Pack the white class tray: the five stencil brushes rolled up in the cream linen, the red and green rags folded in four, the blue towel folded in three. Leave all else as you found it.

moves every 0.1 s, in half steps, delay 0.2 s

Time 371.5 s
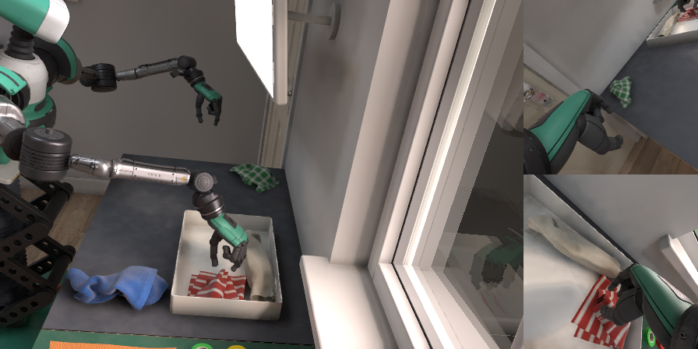C526 R499693506487598483599511490019t515523624i515571625m507543574r490541565l479539560e401626492 L471670684508599486412514545031t515485624i515422625m506457574r490460566l479461560e368653715

R487500534477494502500t500496500i500504500
R487500534477494502500t500498500i500502500
R486500528479496503500t500496500i500504500
R488500523483496501500
R493500514
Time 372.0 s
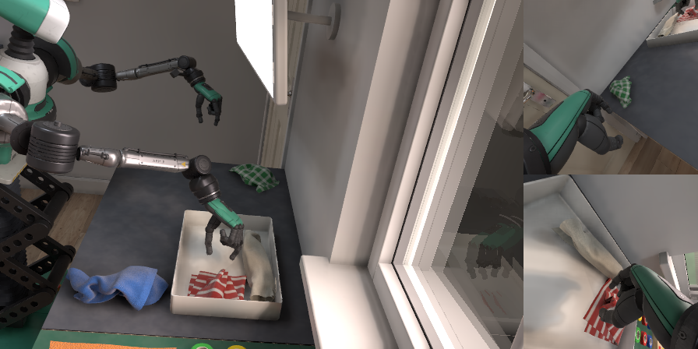C526 R495692515488591461599510493027t515518624i515576625m507543574r490540566l479539560e404624496 L471670684508599486412514545031t515485624i515422625m506457574r490460566l479461560e368653715

hold
hold
hold
R503504497496498491500t500503500i500498500
R507510492492496482500t501508499i501493499m500500499r500500499l500500499
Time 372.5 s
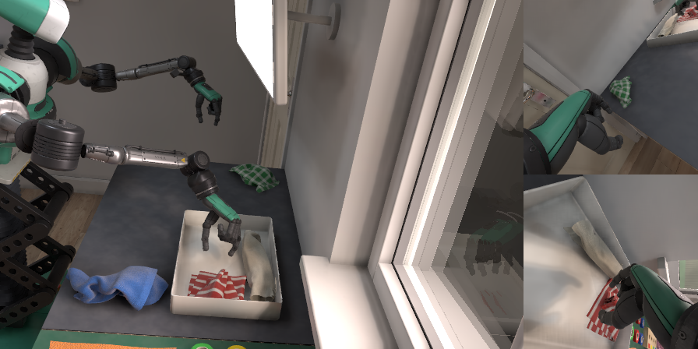C526 R494692518489588454599510494031t515515624i515579625m507543574r490540566l479539560e405623498 L471670684508599486412514545031t515485624i515422625m506457574r490460566l479461560e368653715

R511514491489494476500t500503500i500496500m499500500r500500501l500499500
R513514490489494472500t500505500i500495500r501500500e494506492
R512516488489496470500t500500501i500500501m500500501r500500501
R512516488489496472500t500502500i500498500
R509516487493496479500t501508498i501490498m500500498r500500498l501501498
